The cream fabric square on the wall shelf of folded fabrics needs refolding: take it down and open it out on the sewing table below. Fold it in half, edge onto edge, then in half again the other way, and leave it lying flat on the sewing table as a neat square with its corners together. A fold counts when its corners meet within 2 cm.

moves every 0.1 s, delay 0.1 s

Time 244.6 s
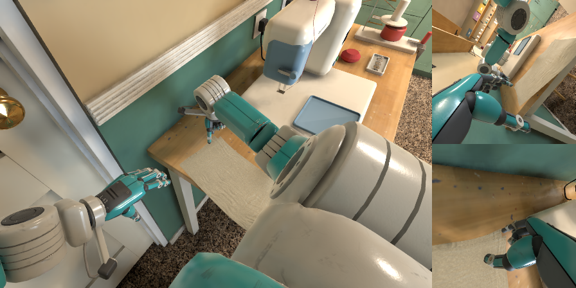C552 R495616348494594465516535592027t510506582i510557583m504529549r494527544l486526539e527573300 L471590291526591531440541431064t510508581i514431582m503431583r492430580l481431568e429538229 E445552

R502507498
R501506498
R500506498
R500504499
R501502499
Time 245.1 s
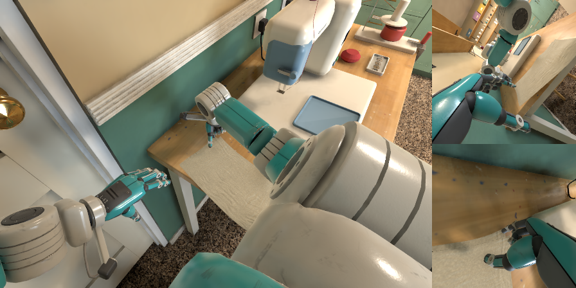C552 R496620348494594466516535592027t510506582i509556583m504529549r494527544l486526539e527574300 L471590291526591531440541431064t510508581i514431582m503431583r492430580l481431568e429538229 E445552

R502502499i501501500
R504502500
R505501501
R505501502i500504500
R505501502i500506500
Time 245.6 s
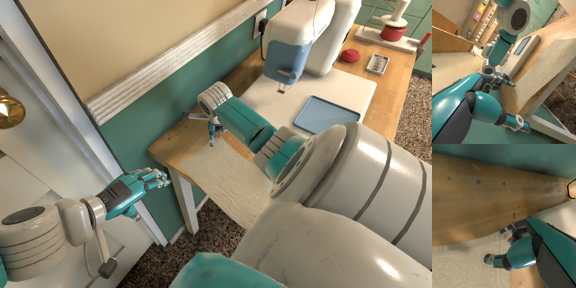C552 R497620350494594466516535592025t510506582i511552583m504529549r494527544l486526539e527574300 L471590291526591531440541431064t510508581i514431582m503431583r492430580l481431568e429538229 E445552

R505500502i499508500
R504500501
Ri499510499
Ri499510499
Ri499511499
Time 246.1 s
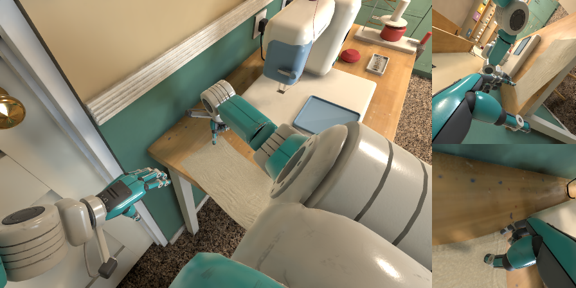C552 R498620351494594466516535592025t510506582i510553582m504529549r494527544l486526539e527573301 L471590292526591531440541431064t510508581i514431582m503431583r492430580l481431568e429538229 E445552

hold
R502501498i499510500
R504501498i499510500
R506501497i499511500
R507501496
R508502496i499510499
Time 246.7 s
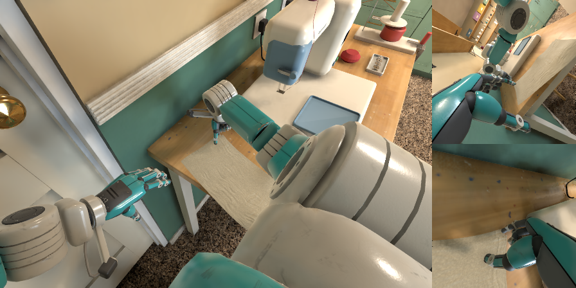C552 R500620351494594466516534593027t510506582i510556583m504529549r494527544l486526539e528573301 L471590292526591531440541431064t510508581i514431582m503431583r492430580l481431568e429538230 E445552

R508502496
R507502497
Ri498507499
Ri498506499
R502503497i498505499
hold
Ri499504499
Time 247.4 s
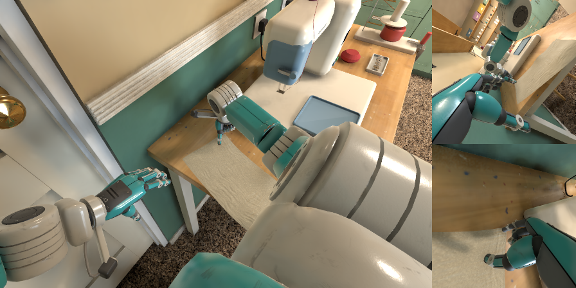C552 R502620350494594467516534593028t510506582i510559583m504529549r494527544l486526539e530573300 L471590292526591531440541431064t510508581i514431582m503431583r492430580l481431568e429538230 E445552

R503502497
R504502496i499503499
R505502496
R506502496i499502500
R505502496i499502500
hold
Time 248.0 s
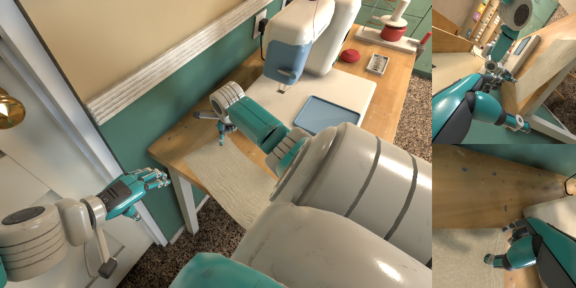C552 R503620350494594466516534593028t510506582i510558582m504529549r494527544l486526539e532573299 L471590291526591531440541431064t510508581i514431582m503431583r492430580l481431568e429538229 E445552

Ri499502501
hold
Ri499501501
R501498497
R501492497
R503487494
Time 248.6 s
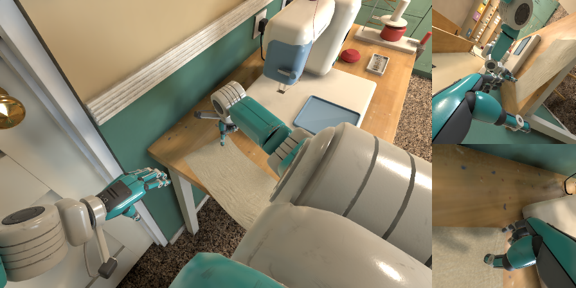C552 R504620349494594466516534592028t510506582i509558583m504529549r494527544l486526539e532573299 L471590291526591531440541431064t510508581i514431582m503431583r492430580l481431568e429538229 E445552

R506484489500498500500i501498500
R509483483500497500500
R512484479500496500500
R510487482500497500500
R505493490
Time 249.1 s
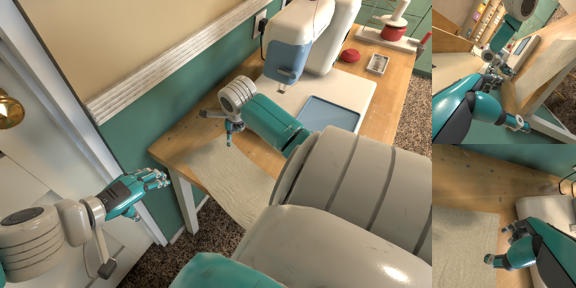C552 R508612342495594466512535593027t510506582i510557583m504529549r494527544l486526539e540573296 L471590291526591531440541431064t510508581i514431582m503431583r492430580l481431568e429538229 E445552

hold
hold
hold
R516499485500498500500
R531498471500497500500
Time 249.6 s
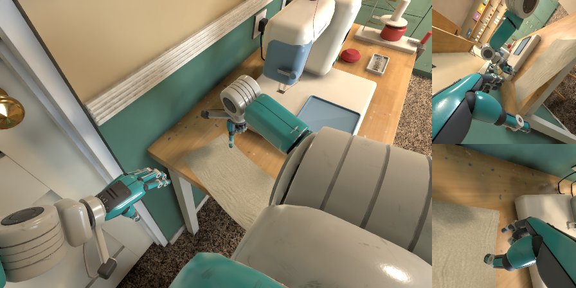C552 R509611341496594465511535593027t510506582i510557583m504529549r494527544l486526539e542573294 L471590291526591531440541431064t510508581i514431582m503431583r492430580l481431568e429538229 E445552

R537497465500497500500
R537497465500497500500
R535498466500496500500
R534500467500496500500
R533503468
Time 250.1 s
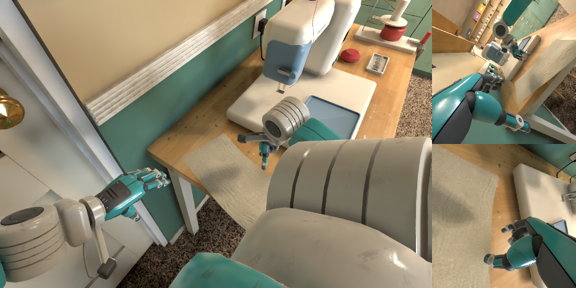C552 R527610324498594465505535594027t510506582i510557583m504529549r494527544l486526539e557571277 L471590291526591531440541431064t510508581i514431582m503431583r492430580l481431568e429538229 E445552

R532505469500498500500e516486464
R530505469500498500500e511487464
R530506469500498500500e502492462
R530507469500498499500e499491463
R528506471500498499500e500488469
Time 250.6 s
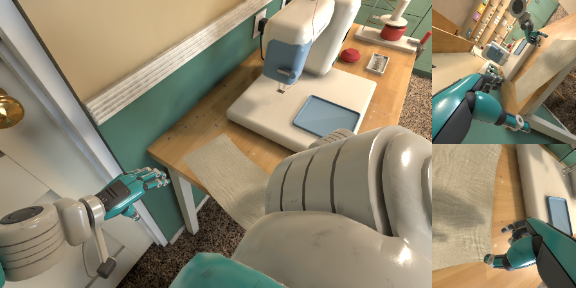C552 R544613308499594465502535594027t510506582i510557583m504529549r494527544l486526539e564565256 L470589292526591531440541431064t510508581i514431582m503431583r492430580l481431568e429538229 E445552

R518503481
hold
hold
hold
hold
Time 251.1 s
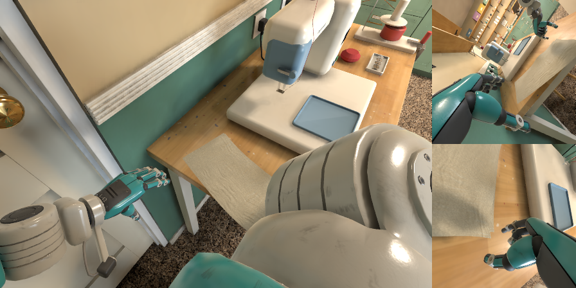C552 R550614302500594465501535594027t510506582i510557583m504529549r494527544l486526539e564561247 L470589292526591531440541431064t510508581i514431582m503431583r492430580l481431568e429538230 E445552

hold
R500500498
R500501498
hold
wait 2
R498504496503503500500
